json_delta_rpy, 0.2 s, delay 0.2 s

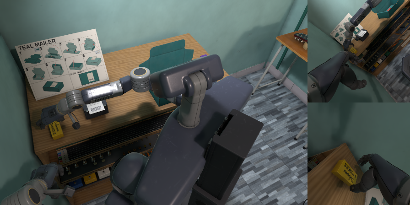R 658 150 893, 46 -13 -88, 42 91 8, 75, tips 15 2 124, 24 92 126, 6 92 126, -10 41 66, -21 39 60. L 309 346 1038, 6 -6 -100, -70 71 -9, 59, tips 15 -10 124, 24 -84 125, 7 -84 125, -10 -40 67, -21 -38 59. Base. Camera -148 430 1839, 39 -54 -75, -80 -60 1

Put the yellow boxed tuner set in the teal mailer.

{"right": {"position": {"x": -0.9, "y": 0.5, "z": -18.3}, "grip": 0.79}}
